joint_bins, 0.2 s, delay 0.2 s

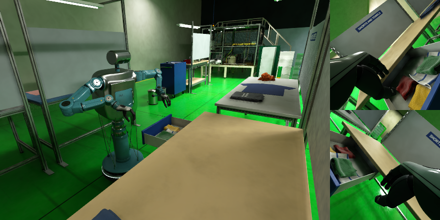R joints 37 68 -46 144 25 -56 51, 435 -189 908, 28 13 -95, 86 40 30, 28, tips 15 25 125, 21 68 125, 4 68 126. L joints 90 94 -120 138 -28 -28 99, 422 288 884, 46 -16 -88, -82 32 -48, 38, tips 15 -20 125, 21 -73 125, 4 -74 126. Torso joints 255. Base. Camera 1432 -1012 1435, -59 73 -34, 79 62 -3

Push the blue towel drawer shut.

127 128 128 128 127 128 128 74 128 128 128 128 128 128 128 128 128 66 100 148 128 95 67 137 105 128 128 128 128 128 128 128 128 128 129 128 128 128
